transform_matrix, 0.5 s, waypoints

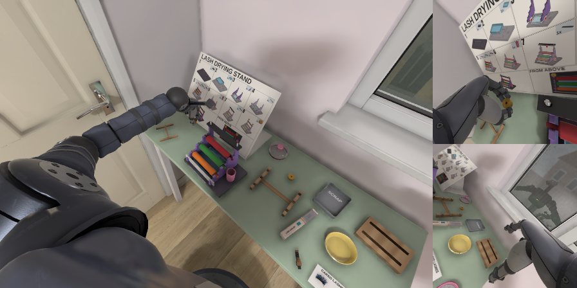R 378 -329 228, 32 12 -94, 88 32 34, 96, tips 15 -12 123, 24 105 125, 7 107 126, -10 40 66, -21 39 60. L 571 450 105, 1 0 -100, -90 -44 -1, 18, tips 15 -31 124, 24 -63 125, 6 -64 125, -10 -42 57, -22 -42 52. Base. Head 33 51. Camera 113 41 703, 52 34 -78, 54 -84 0
right matrix: -0.341 0.883 0.322 0.378 0.940 0.321 0.117 -0.329 0.000 0.343 -0.939 0.228; gripper: 0.096; thumb: 0.015 -0.012 0.123; index: 0.024 0.105 0.125; middle: 0.007 0.107 0.126; ring: -0.010 0.040 0.066; little: -0.021 0.039 0.060
left matrix: 0.435 -0.900 0.009 0.571 -0.900 -0.435 -0.004 0.450 0.007 -0.006 -1.000 0.105; gripper: 0.018; thumb: 0.015 -0.031 0.124; index: 0.024 -0.063 0.125; middle: 0.006 -0.064 0.125; ring: -0.010 -0.042 0.057; little: -0.022 -0.042 0.052
base: 0.000 0.000 0.000
head: 0.575 0.898

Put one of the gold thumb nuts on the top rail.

right matrix: -0.347 0.881 0.321 0.378 0.938 0.326 0.119 -0.329 0.000 0.343 -0.939 0.228; ring: -0.010 0.040 0.065; little: -0.021 0.039 0.059
left matrix: 0.543 -0.840 0.006 0.562 -0.840 -0.543 -0.004 0.373 0.007 -0.003 -1.000 0.189; gripper: 0.003; thumb: 0.016 -0.040 0.121; index: 0.022 -0.059 0.124; middle: 0.006 -0.058 0.123; ring: -0.009 -0.041 0.057; little: -0.022 -0.042 0.051
base: 0.000 0.000 0.001
head: 0.572 0.899
